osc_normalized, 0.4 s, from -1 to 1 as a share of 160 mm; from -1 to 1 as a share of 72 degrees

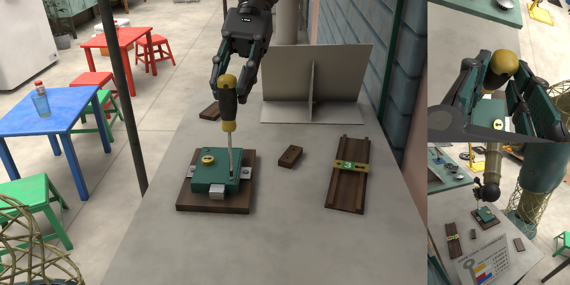R 705 -114 1030, -40 -73 -55, -90 42 10, 32. Camera 638 -699 1276, 4 85 -52, 99 -10 -8

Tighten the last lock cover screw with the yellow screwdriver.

[-0.001, 0.003, -0.057, 0.000, 0.000, 0.000, 0.64]
